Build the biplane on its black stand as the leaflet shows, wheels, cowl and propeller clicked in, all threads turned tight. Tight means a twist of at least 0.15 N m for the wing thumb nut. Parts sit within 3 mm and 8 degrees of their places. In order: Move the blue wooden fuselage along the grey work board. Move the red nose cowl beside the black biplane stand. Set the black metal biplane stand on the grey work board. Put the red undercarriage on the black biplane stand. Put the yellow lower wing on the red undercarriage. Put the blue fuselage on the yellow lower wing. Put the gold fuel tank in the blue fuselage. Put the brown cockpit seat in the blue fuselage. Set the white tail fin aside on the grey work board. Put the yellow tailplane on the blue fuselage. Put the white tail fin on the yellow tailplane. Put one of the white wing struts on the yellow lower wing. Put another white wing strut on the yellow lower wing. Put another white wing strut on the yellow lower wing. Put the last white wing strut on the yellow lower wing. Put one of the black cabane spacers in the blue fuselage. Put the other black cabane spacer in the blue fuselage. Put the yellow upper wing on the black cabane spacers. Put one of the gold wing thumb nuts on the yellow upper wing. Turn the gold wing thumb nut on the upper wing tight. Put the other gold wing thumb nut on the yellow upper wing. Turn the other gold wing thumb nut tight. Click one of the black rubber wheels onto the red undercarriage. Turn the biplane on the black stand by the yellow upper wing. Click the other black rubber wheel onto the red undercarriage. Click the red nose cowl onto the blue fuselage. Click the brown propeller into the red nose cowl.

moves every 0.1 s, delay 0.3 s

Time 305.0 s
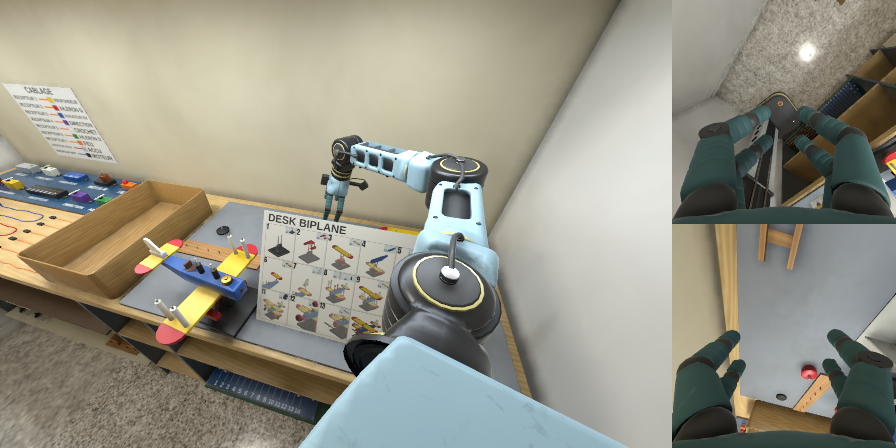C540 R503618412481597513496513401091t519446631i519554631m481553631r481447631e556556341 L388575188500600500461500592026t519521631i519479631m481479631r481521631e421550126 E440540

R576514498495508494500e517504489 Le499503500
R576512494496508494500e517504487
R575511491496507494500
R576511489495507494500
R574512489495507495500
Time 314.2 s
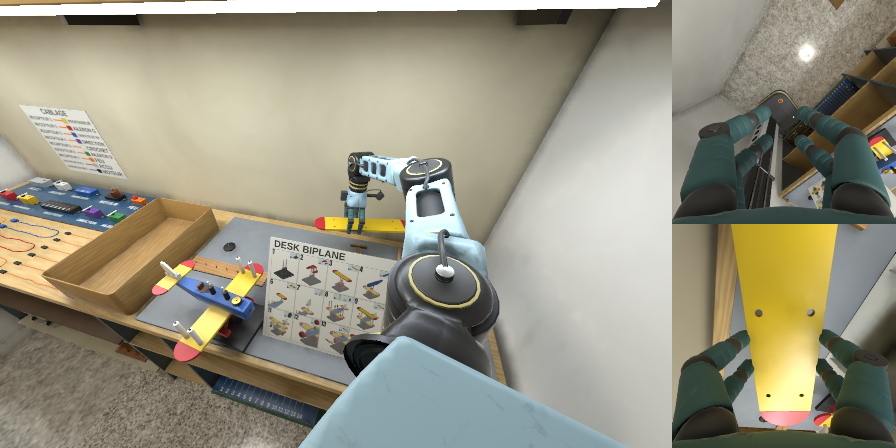C540 R508633410490599490512491401067t519459631i519543632m481543632r481459631e541558347 L388575188500600500461500592026t519521631i519479631m481479631r481521631e421550126 E440540

R424488479499485503500
R426487475499485503500
R428486470500484503500
R430484467500484502500
R431484464501484502500
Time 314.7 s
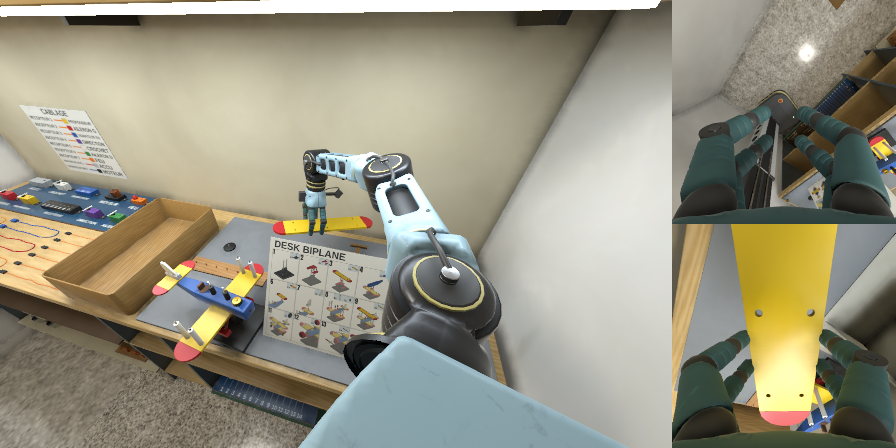C540 R474629403489598486535490407067t519459631i519543632m481543632r481459631e523558349 L389575188500600500461500592026t519521631i519479631m481479631r481521631e422550126 E440540

R432483462501484502500
R434483458502483501500
R437483454502482501500
R440482450503482501500e461490485
R444483446504482500500e462489484
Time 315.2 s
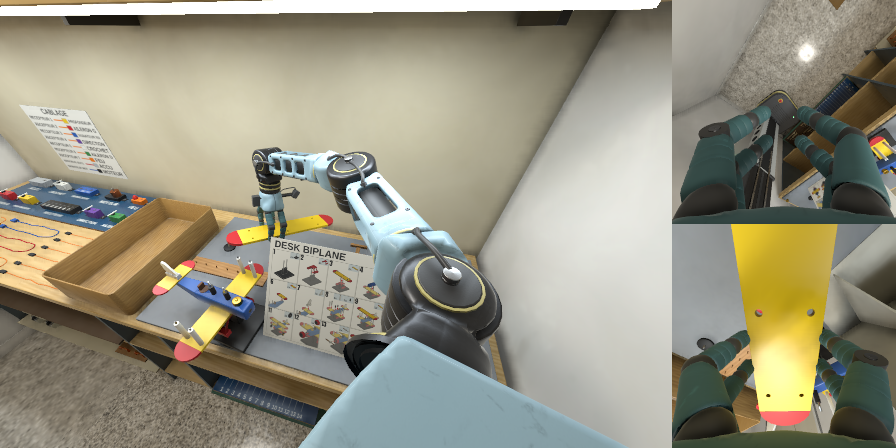C540 R446623390490598484555492417067t519459631i519543632m481543632r481459631e510556347 L389575188500600500461500592026t519521631i519479631m481479631r481521631e422550126 E440540

R447485442505481500500e464488482
R450488439506480499500
R454494436507479499500
R459500434508479498500
R466506438509481498500
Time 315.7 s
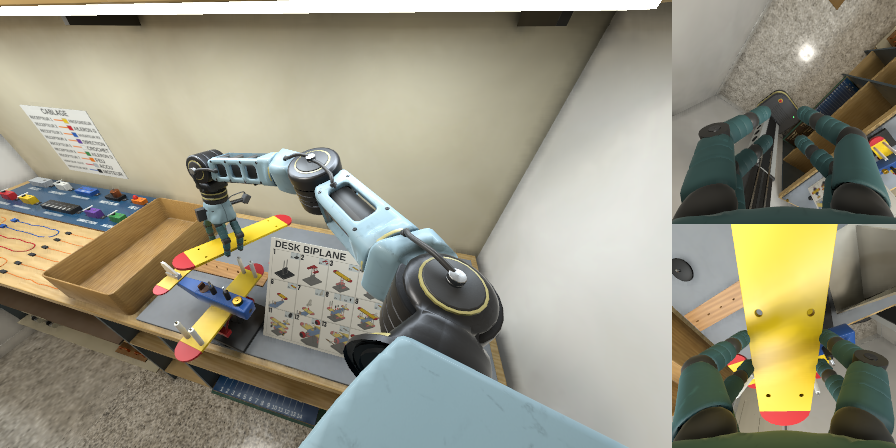C540 R418616364495599489578497438067t519459631i519543632m481543632r481459631e490551339 L389575188500600500461500592026t519521631i519479631m481479631r481521631e422550126 E440540

R474509446508484498500
R484514464505489499500
R493517481503494499500
R499513493
R501507499500499500500
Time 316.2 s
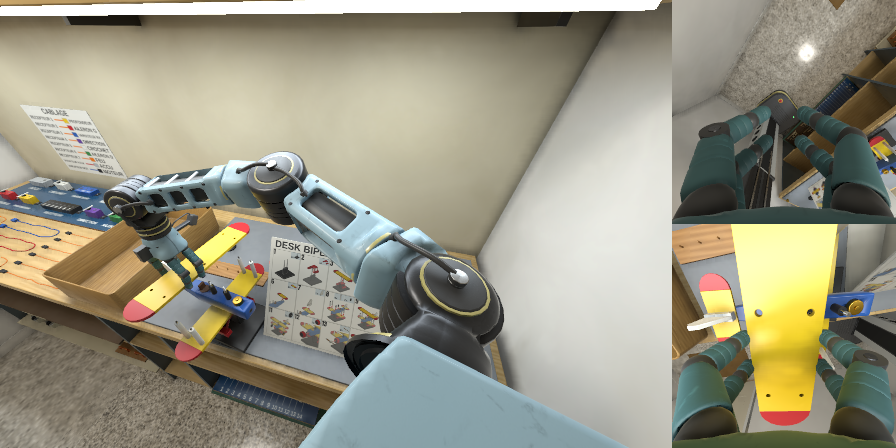C540 R403619340500600500592500461067t519459631i519543632m481543632r481459631e479551331 L389575188500600500461500592026t519521631i519479631m481479631r481521631e423550126 E440540

hold
R502499500
hold
hold
R508499498
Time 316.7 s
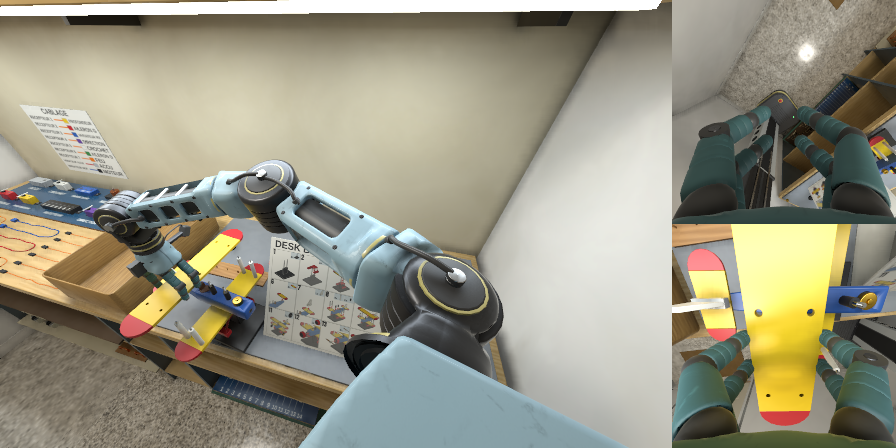C540 R402622338501600501593499463067t519459631i519543632m481543632r481459631e477552329 L389575188500600500461500592026t519521631i519479631m481479631r481521631e422550126 E440540

R516500496
R526501492
R533502490
R534502489
R531503490
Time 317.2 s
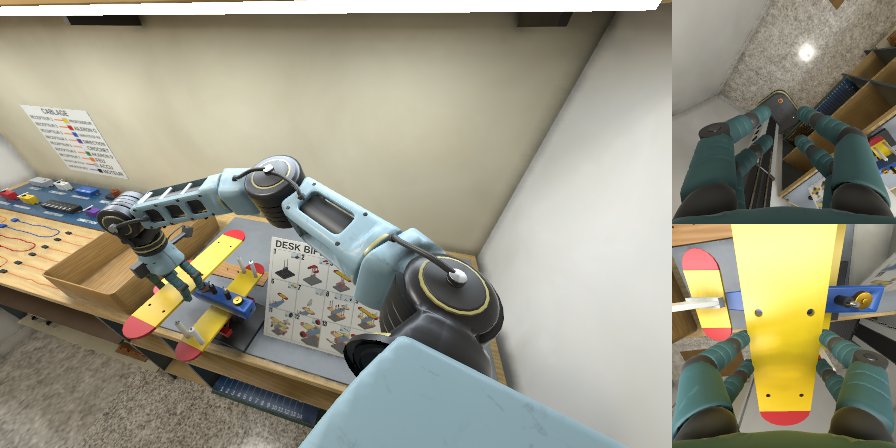C540 R406622337501600501593500463067t519459631i519543632m481543632r481459631e482551333 L389575188500600500461500592026t519521631i519479631m481479631r481521631e423550126 E440540

R522505492499500500500
R513506495
R507505498
hold
hold
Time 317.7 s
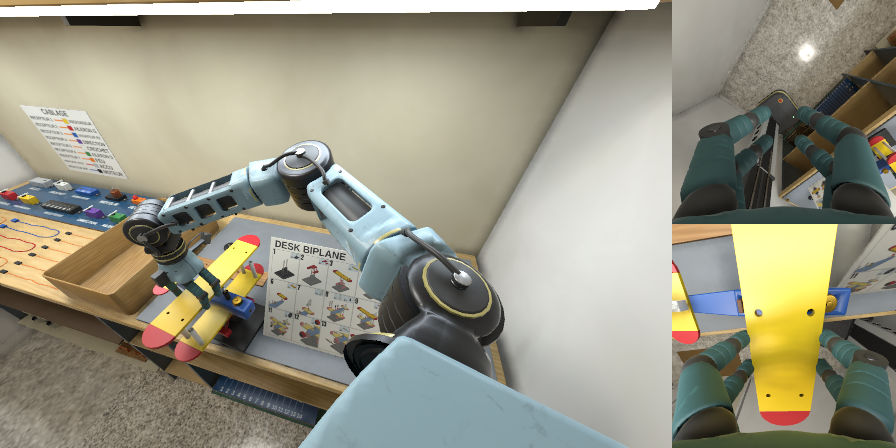C540 R417624333500600500593500463067t519459631i519543632m481543632r481459631e491549340 L389575188500600500461500592026t519521631i519479631m481479631r481521631e422550126 E440540

hold
hold
hold
R502499500
R502499501
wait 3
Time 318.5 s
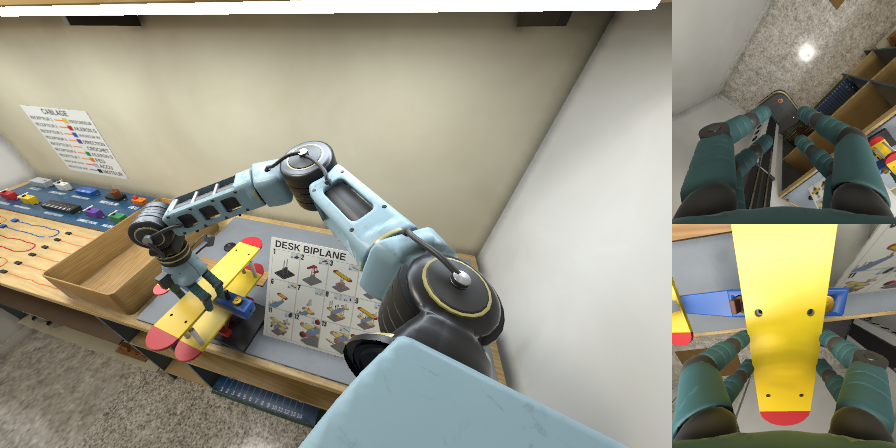C540 R418625333500600500593500463067t519459631i519543632m481543632r481459631e491549340 L389575188500600500461500592026t519521631i519479631m481479631r481521631e422550126 E440540

hold
R501500499
R501502498501499500500
R501504498
R501505499
R501505500500500500500
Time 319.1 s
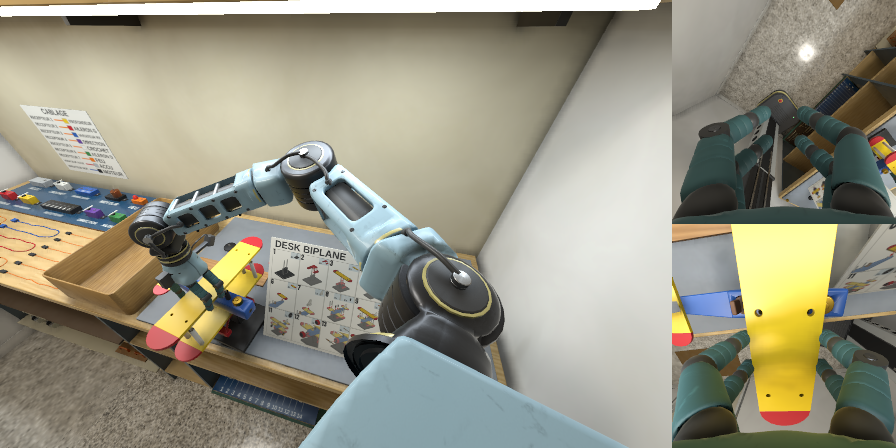C540 R418625333500600500593500463067t519459631i519543632m481543632r481459631e491549340 L389575188500600500461500592026t519521631i519479631m481479631r481521631e422550126 E440540

R501505500
R502506500
R502506500
R502506500t500520498i500467493
R502505500
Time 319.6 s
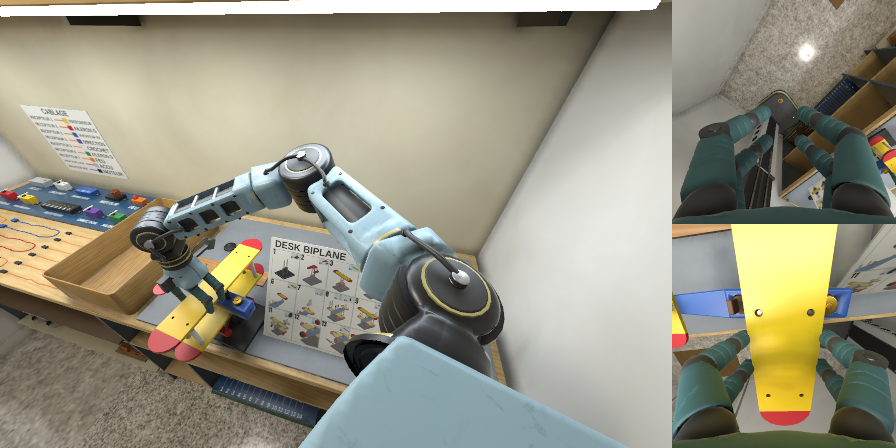C540 R418628332500600500593500464067t519459631i519543632m481543632r481459631e491550340 L389575188500600500461500592026t519521631i519479631m481479631r481521631e422550126 E440540

R501505500
R501505500
Rt500521498i500466493m500466493r500533493
hold
R502500500
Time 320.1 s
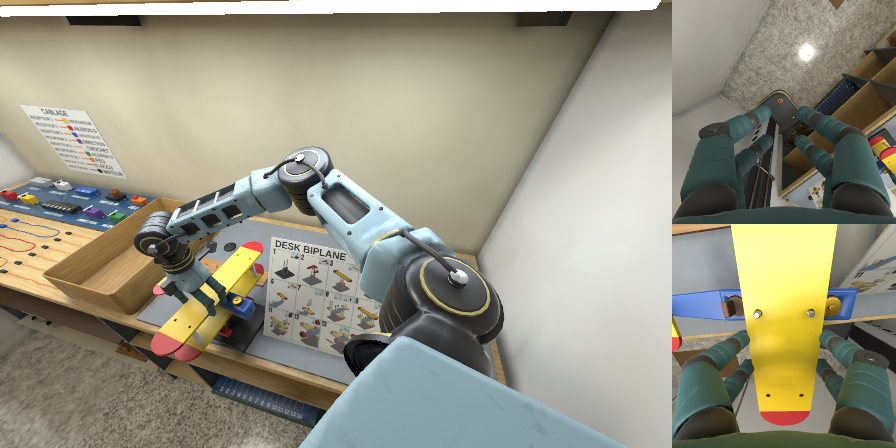C540 R418631333501600501593500464068t519459631i519543631m481543632r481459631e490552339 L389575188500600500461500592026t519521631i519479631m481479631r481521631e422550126 E440540

Rt500522497i500465492m500465492r500534492
hold
Rt500517499i500472496m500472496r500527496
Rt500506500i500491500m500491500r500509500
Rt500499500i500501500m500501500r500499500
Rt500497500i500503500m500503500r500497500
Rt500495500i500505500m500505500r500495500
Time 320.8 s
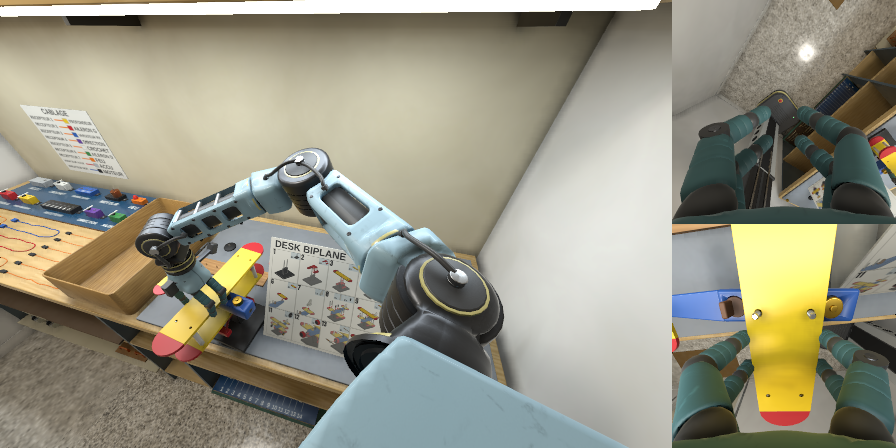C540 R418631333501600501593500464068t519459631i519543631m481543631r481459631e490552340 L389575188500600500461500592026t519521631i519479631m481479631r481521631e422550126 E440540

Rt500489500i500510500m500510500r500490500
Rt500492500i500508500m500508500r500492500
Ri500504500m500504500
hold
hold
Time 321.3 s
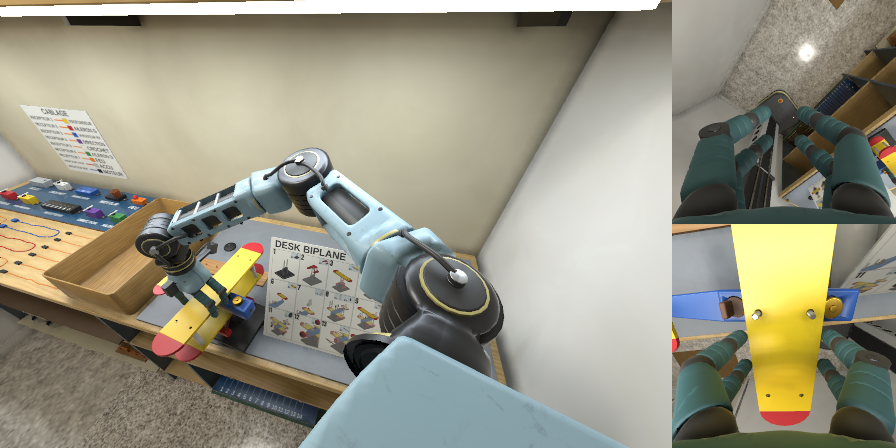C540 R418631333501600501593500464085t519450631i519551632m481551632r481451631e490552339 L389575188500600500461500592026t519521631i519479631m481479631r481521631e422550126 E440540

R501486500
R502471501
R506450504500504502500e514476505
R512436509499509503500e521470507
R520431517499514505500e533472511
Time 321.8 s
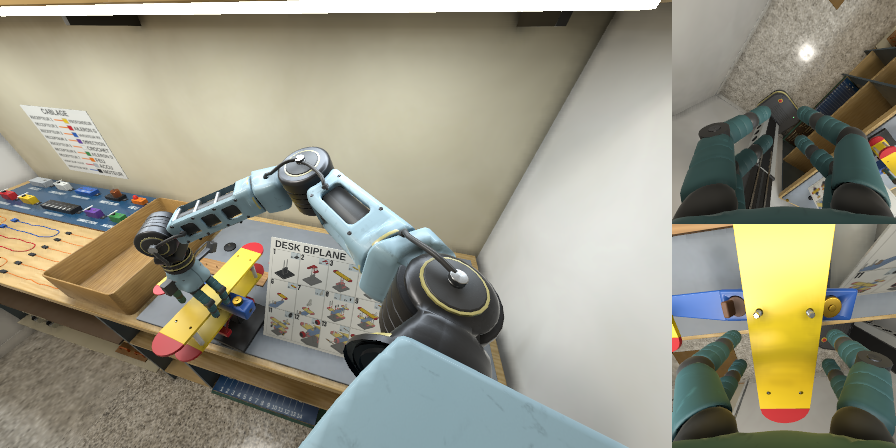C540 R418627333500600501593500464089t519448631i519553632m481553632r481448631e491550340 L389575188500600500461500592026t519521631i519479631m481479631r481521631e422550126 E440540

R529435526499517505500e543479513
R541453538498520506500e552488515
R550471547498522507500
R556488553497522507500
R558495555497521507500
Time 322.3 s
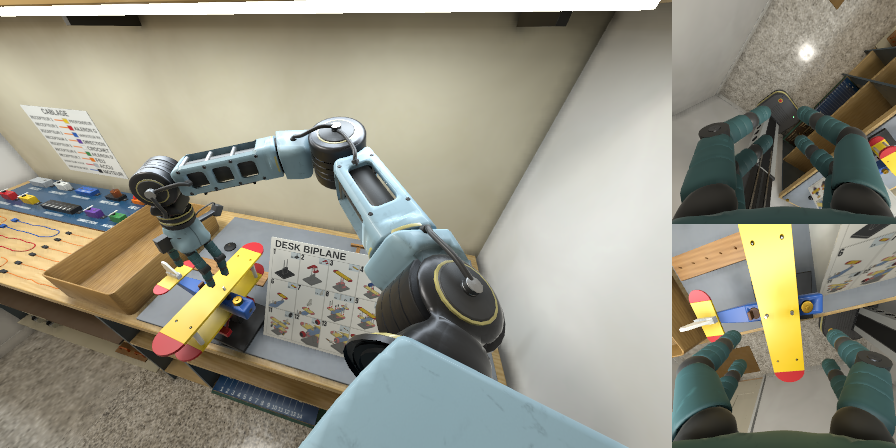C540 R426601341493600500584506446089t519448631i519553632m481553632r481448631e507539345 L389575188500600500461500592026t519521631i519479631m481479631r481521631e422550126 E440540

R559499556496521506500
R559501555496521506500
R559501555496521506500
R559501555496521506500
R559500556495521506500
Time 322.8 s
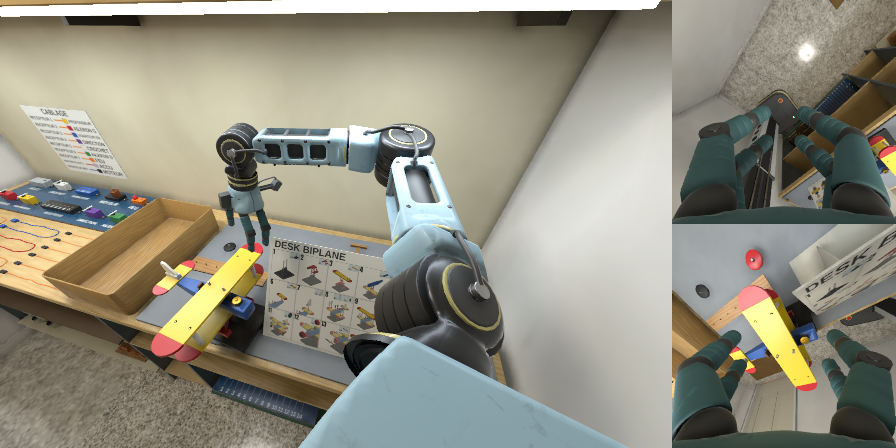C540 R450597364481598499561511421089t519448631i519553632m481553632r481448631e535546348 L389575188500600500461500592026t519521631i519479631m481479631r481521631e422550126 E440540

R559501556495521506500
R559505555495521507500
R557513552494521507500
R549531545494520506500
R539548535494519505500
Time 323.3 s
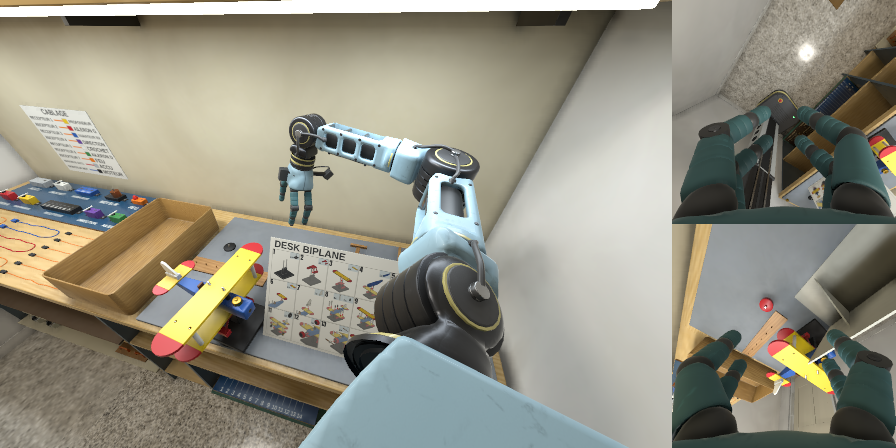C540 R475598389471596499532509406089t519448631i519553632m481553632r481448631e552554344 L388575188500600500461500592026t519521631i519479631m481479631r481521631e421550126 E440540

R527557524495516504500
R519555516496513504500
R513544510498509503500
R509532506499506502500
R506518503
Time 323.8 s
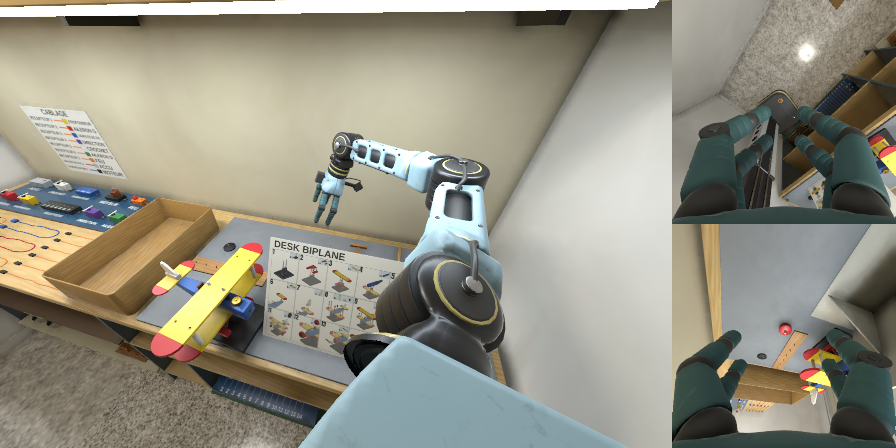C540 R490614403463593498508501400089t519448631i519553632m481553632r481448631e555556342 L388575188500600500461500592026t519521631i519479631m481479631r481521631e421550126 E440540

R503507501500502500500
hold
hold
hold
hold
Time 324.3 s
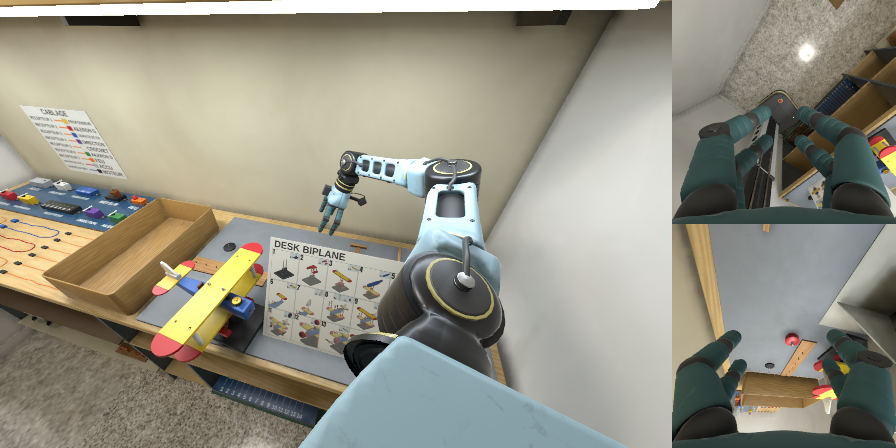C540 R493625406461592499501499400089t519448631i519553632m481553632r481448631e554557343 L388575188500600500461500592026t519521631i519479631m481479631r481521631e421550126 E440540

R500499498
R499499497
hold
hold
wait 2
B502502495
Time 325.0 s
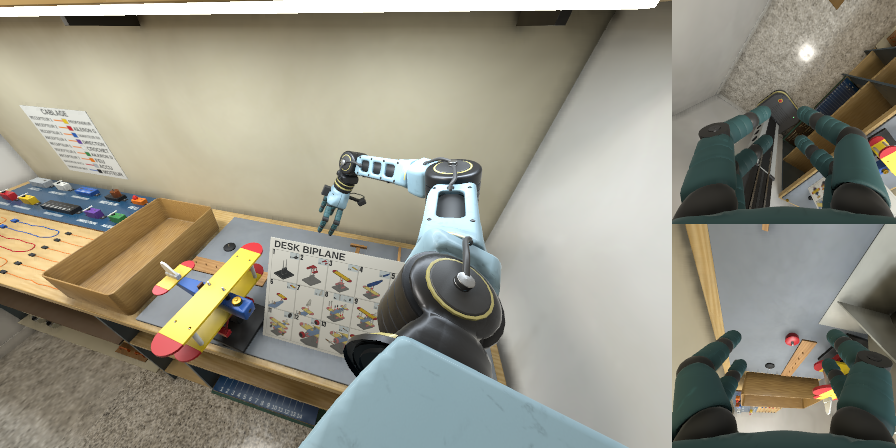C540 R492625405461592499501499400089t519448631i519553632m481553632r481448631e554557342 L388575188500600500461500592026t519521631i519479631m481479631r481521631e421550126 E440540

B506506487
B510511477
B514515468
B518519459
B522522452
B525525444
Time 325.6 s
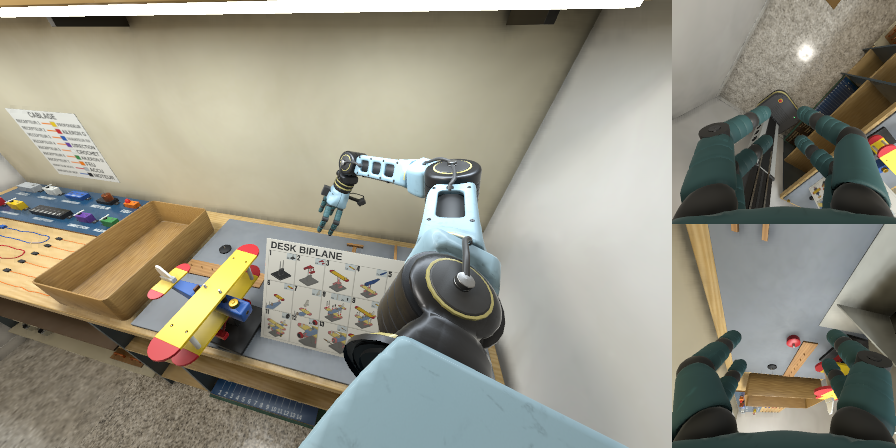C540 R491625405461592499501499400089t519448631i519553632m481553632r481448631e553557341 L388575188500600500461500592026t519521631i519479631m481479631r481521631e418550126 E440540

B528528437
B531530432
L500500499 B533532427
B535534423
B536535421
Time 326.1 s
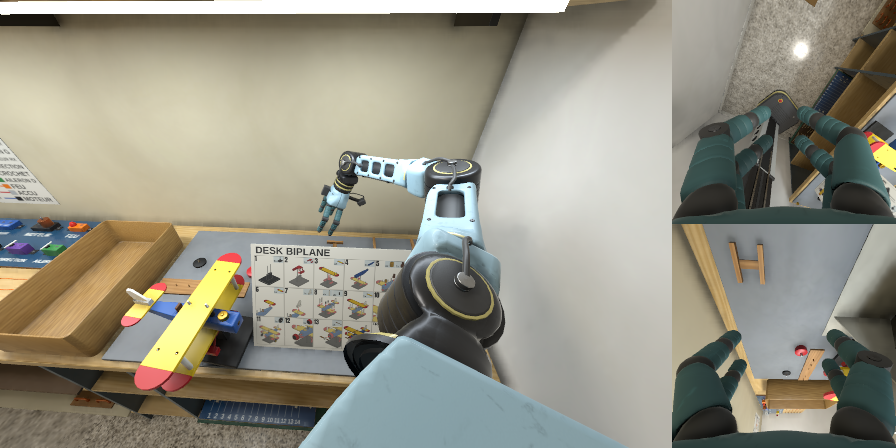C540 R492625405461592499501499400089t519448631i519553632m481553632r481448631e554557341 L388575188500600500461500592026t519521631i519479631m481479631r481521631e416550128 E440540

B537535420
B537535419
B537535419
B536534421
B534533425
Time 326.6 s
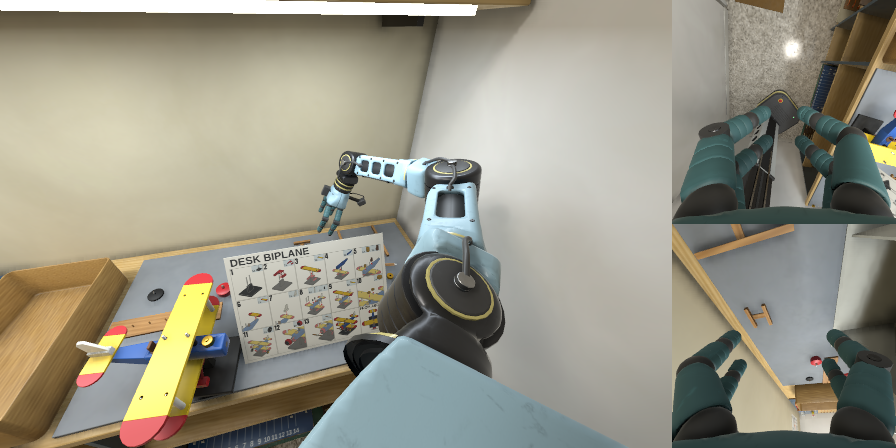C540 R492625405461592499501500400089t519448631i519553632m481553632r481448631e555557341 L388575188500600500461500592026t519521631i519479631m481479631r481521631e416550129 E440540

B532532429
B530530434
B527527440
B523523447
B520520454
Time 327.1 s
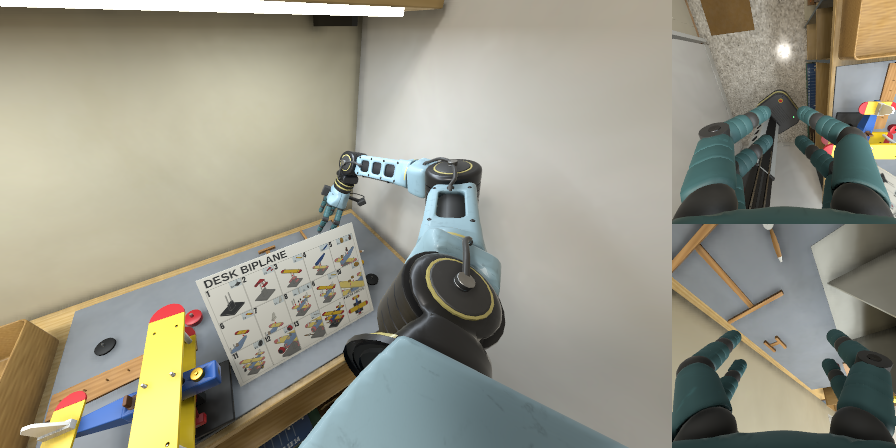C540 R492625405461592499501500400089t519448631i519553632m481553632r481448631e554557343 L388575188500600500461500592026t519521631i519479631m481479631r481521631e422549126 E440540

B516517463
B512513472
B508509481
B505504490
hold
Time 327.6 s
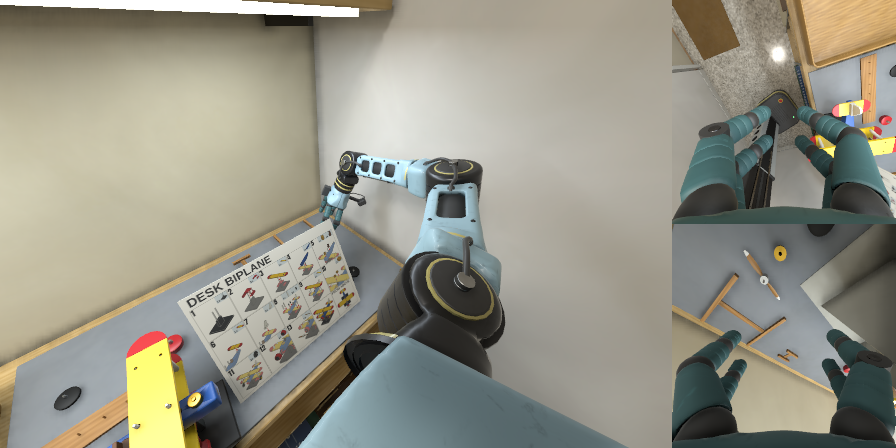C540 R492625405461592499501499400089t519448631i519553632m481553632r481448631e555557342 L389575188500600500461500592026t519521631i519479631m481479631r481521631e421550126 E440540

hold
hold
hold
hold
R500501498t500501500m500501500
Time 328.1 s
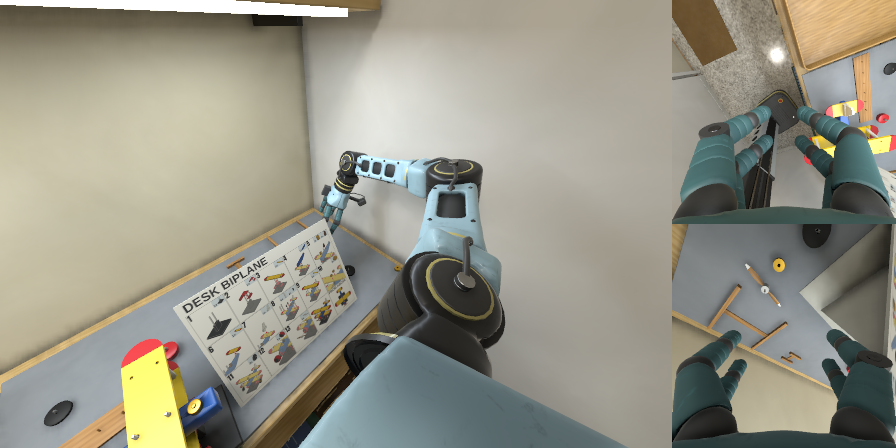C540 R492625405461592499501500400089t519448631i519553632m481553632r481448631e554557342 L389575188500600500461500592026t519521631i519479631m481479631r481521631e422550126 E440540

R502512500t500512500i500490500m500490500r500511500
R504527501
R506547503t500512500i500490500m500490500r500511500
R508561504501501500500t500512500i500490500m500490500r500511500
R508563504t500512500i500489500m500490500r500511500
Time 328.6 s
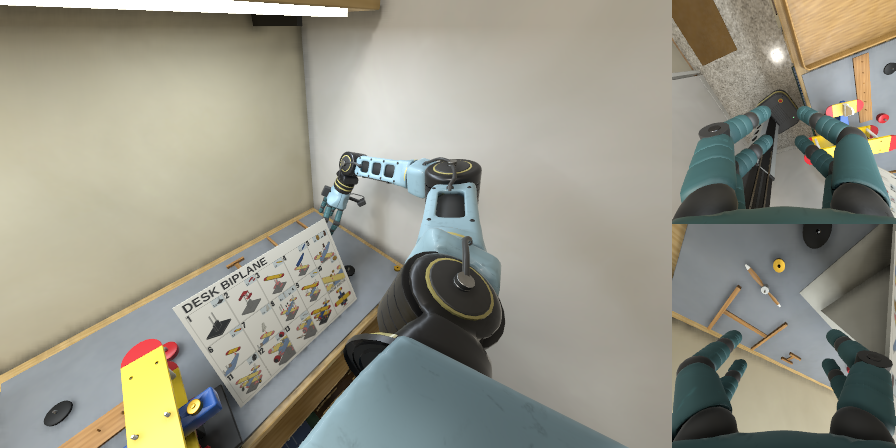C540 R492628405461592499501499400078t519454631i519549632m481549632r481452632e553557343 L388575188500600500461500592026t519521631i519479631m481479631r481521631e421550126 E440540

R507558503t500511500i500489500m500490500r500511500
R505545502t500505499i500489499m500489499r500510499
R503532500t500504499i500495499m500495499r500505499
R502517499t500502500i500494500m500494500r500505500
R501507499t500502500i500496499m500496499r500504499
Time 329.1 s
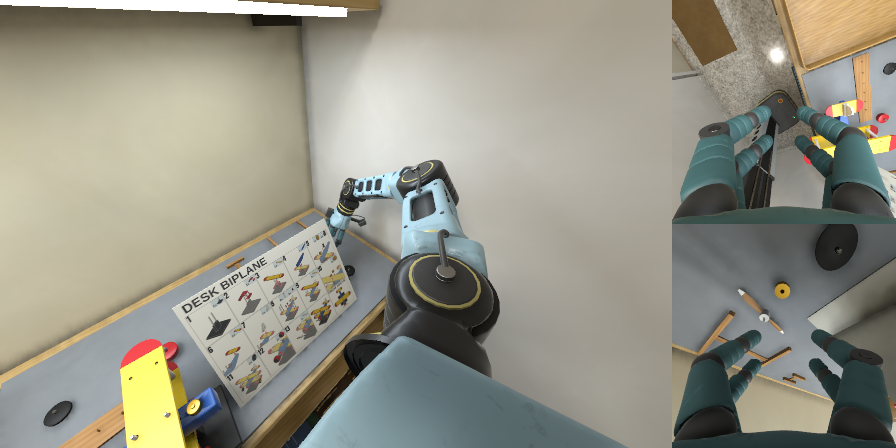C540 R495652407461592499500499400046t519472631i519533632m481534632r481468632e541563347 L388575188500600500461500592026t519521631i519479631m481479631r481521631e421549126 E440540

Rt500509498i500484496m500484496r500515496
Rt500503500i500494499m500494499r500505499
Rt500498501i500502501m500501501r500497501
R501500499r500493502
R502506499
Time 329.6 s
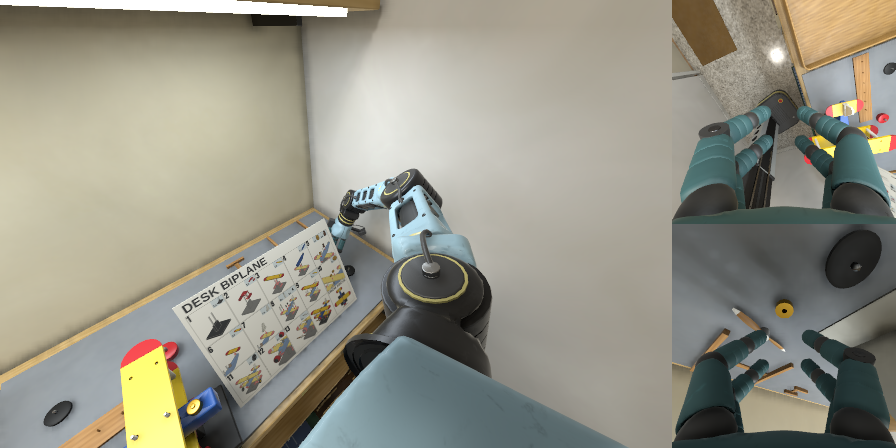C540 R495659407461592500500500400027t519478630i519521629m481522630r481480629e538566347 L388575188500600500461500592026t519521631i519479631m481479631r481521631e421550126 E440540

R503514498
R502521498
R502525499500500499500
R501523499
R501517499
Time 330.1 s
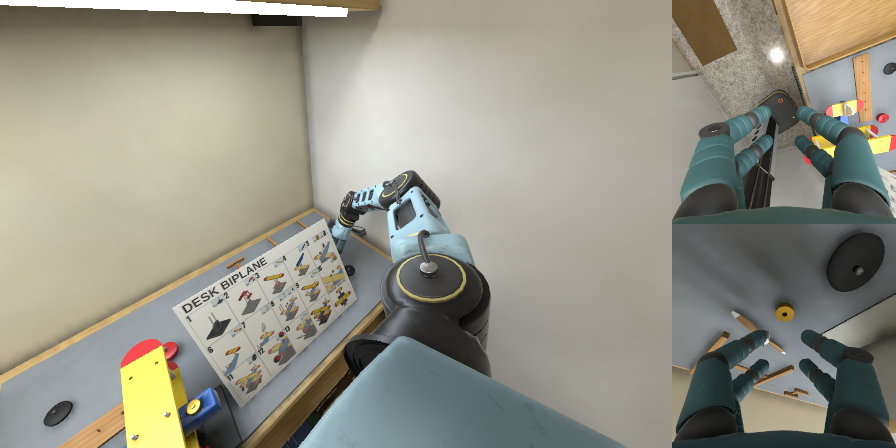C540 R496662407461592500500500400035t519474631i519526631m481525631r481474631e535569347 L388575188500600500461500592026t519521631i519479631m481479631r481521631e421550126 E440540

R501509499
hold
R501500499
hold
hold
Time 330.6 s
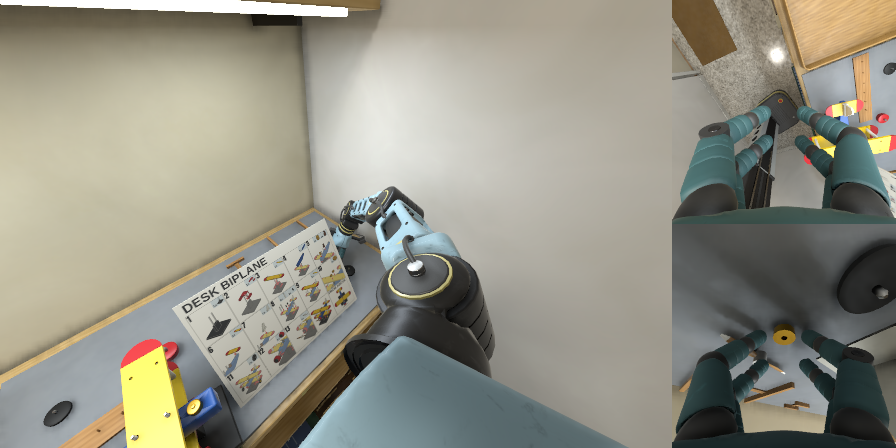C540 R496670407461592500500500400035t519474631i519526631m481526631r481474631e530575346 L389575188500600500461500592026t519521631i519479631m481479631r481521631e422550126 E440540

R500501498t500506500i500494500m500494500r500506500
R500502498t500505500i500496500m500496500r500504500
Rt500507498i500489497m500489497r500510498
Rt500514495i500479493m500481493r500519493
Rt500518493i500472489m500475489r500525489
Rr500520491
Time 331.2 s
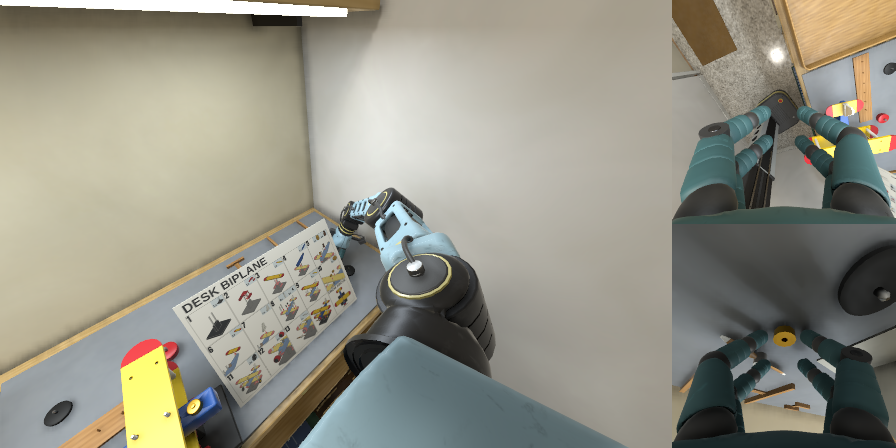C540 R496670407462592500500500400031t519477631i519524631m481522631r481478631e530576346 L388575188500600500461500592026t519521631i519479631m481479631r481521631e421550126 E440540

Rt500515495i500479491m500488495r500511495
Rr500510496
hold
hold
hold
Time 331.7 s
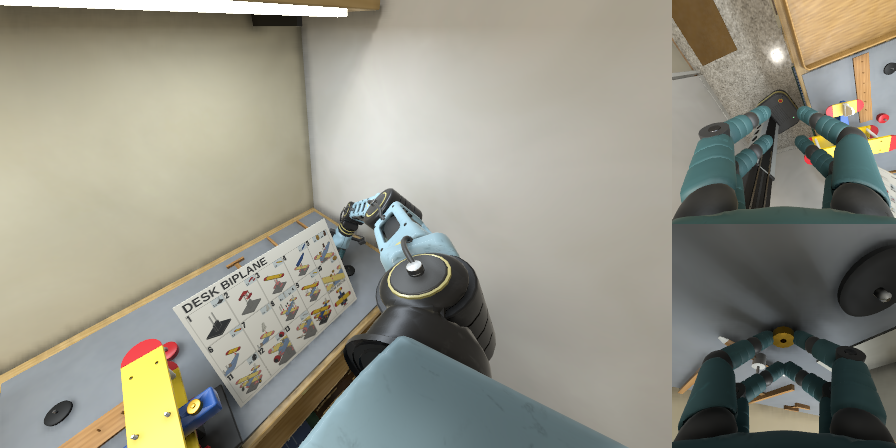C540 R496671407462592500500500400016t519483629i519516629m481505626r481494626e530576346 L388575188500600500461500592026t519521631i519479631m481479631r481521631e421550126 E440540

E508502
E529508
E560516
E593525
E621533
E639538
E645540
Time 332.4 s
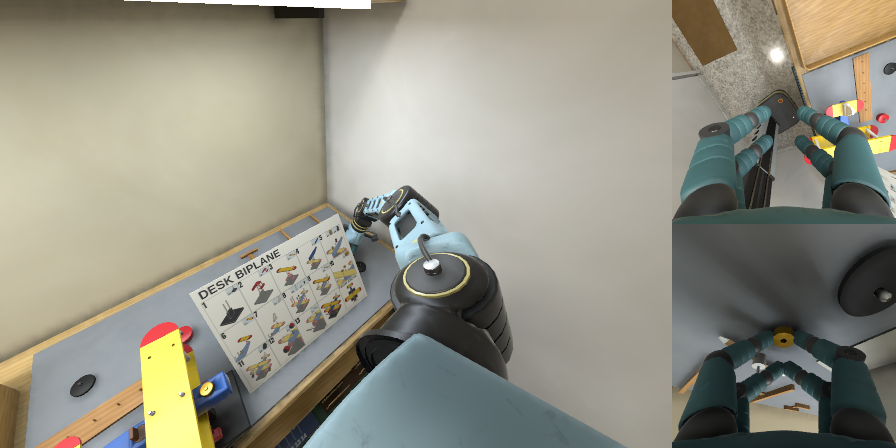C542 R523670406462592506485500401016t519483629i519516629m481505626r481494626e547575340 L384574206500600500475500597026t519521631i519479631m481479631r481521631e407549139 E448542

Rm500490495r500509495 E639538
Ri500478491m500491495 E620533
E590524
E554514
Ri500478490m500492495r500508495
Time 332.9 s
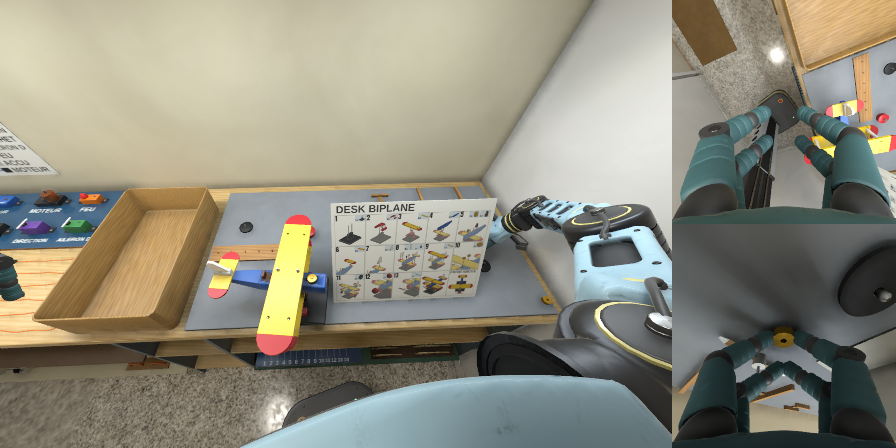C552 R628666356474592528427500431016t519483629i519516629m481505626r481494626e607571289 L395570284500600500540500592026t519521631i519479631m481479631r481521631e372545217 E486552

hold
hold
Rm500493495r500507495
hold
hold
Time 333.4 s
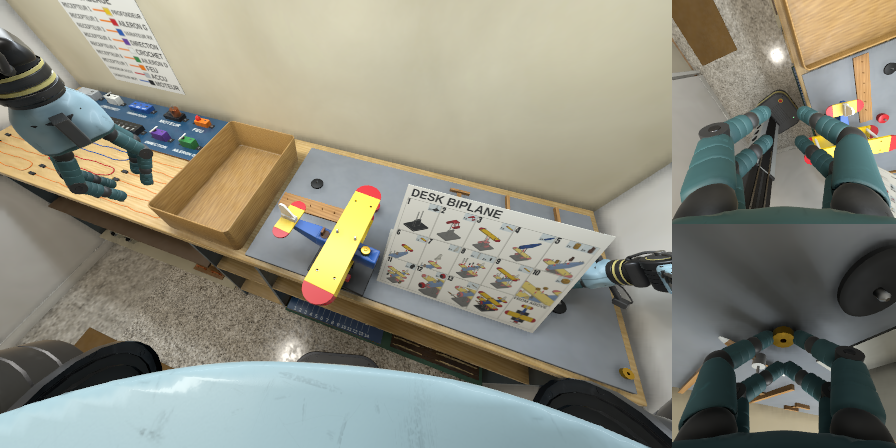C557 R661664310484592535409500458016t519483629i519516630m481505626r481494626e620569254 L417568315500600500567500574026t519521631i519479631m481479631r481521631e375543259 E505557

R500487500501499500500r500507496
R500474499501497498500m500492496
R501462495502488494500t500512496i500482492m500495498r500505498
R500459490503478489500t500507498i500489496m500502502r500498502
R499462487504471486500t500506499i500490497r500497502
R499467486504468485500t500508497i500488495m500499500r500501500
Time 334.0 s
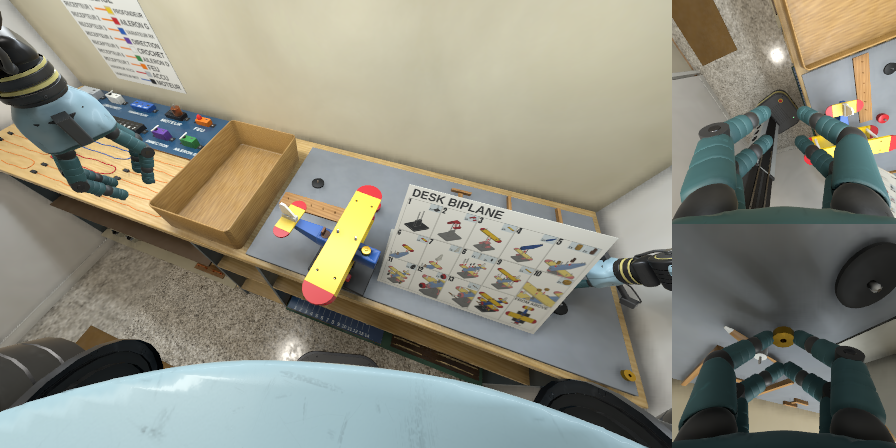C557 R661657310485593535412503453016t519483630i519516630m481506625r481494625e623562248 L417568315500600500567500574026t519521631i519479631m481479631r481521631e374543259 E505557

R499470486503468485500t500510496i500485494m500495498r500505498
R500471486503467485500t500512496i500482493m500493497r500508497
R500472486502467485500t500513495i500479491m500491496r500509496
R500472486502467485500t500514494i500477489m500489494r500511495
R500472486501468485500
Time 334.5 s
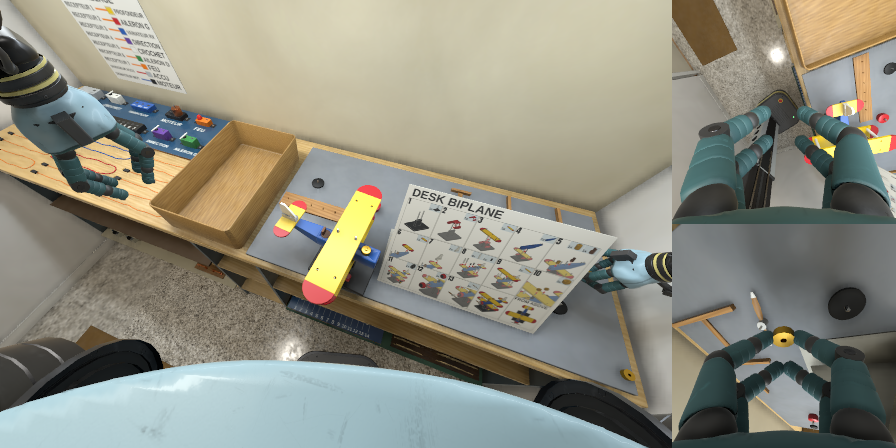C557 R661643304490594533445523420017t519483630i519516630m481506626r481493626e627553233 L417568315500600500567500574026t519521631i519479631m481479631r481521631e375543259 E505557

R500471486501468485500t500514495
R500471485501468486500
R499472485500467486500
R499472486500467486500e495502478
R500472486500467486500
